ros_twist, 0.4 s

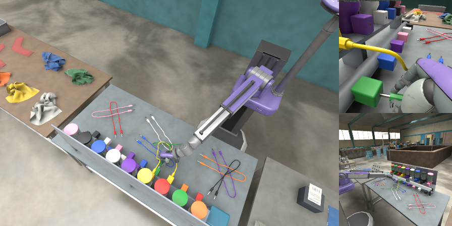R 839 -304 58, 56 0 -83, 0 -100 1, 0, tips 8 39 120, 16 61 122, 7 32 70, -8 29 64, -17 31 56. Base. Camera 1204 -94 1309, -50 -25 -83, -52 85 6

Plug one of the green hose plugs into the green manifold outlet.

twist: {linear: {x: -0.005, y: 0.001, z: -0.002}, angular: {x: 0.00, y: 0.00, z: 0.00}}
gripper: {position: 0.005}
thumb: {thumb_x: -0.011, thumb_y: -0.111, thumb_z: 0.056}
index: {index_x: -0.021, index_y: 0.111, index_z: 0.053}
middle: {middle_x: 0.000, middle_y: 0.010, middle_z: 0.034}
ring: {ring_x: 0.001, ring_y: 0.002, ring_z: 0.020}
little: {little_x: 0.000, little_y: 0.000, little_z: 0.021}
cmd_vel: {linear: {x: 0.000, y: 0.000}, angular: {z: 0.000}}
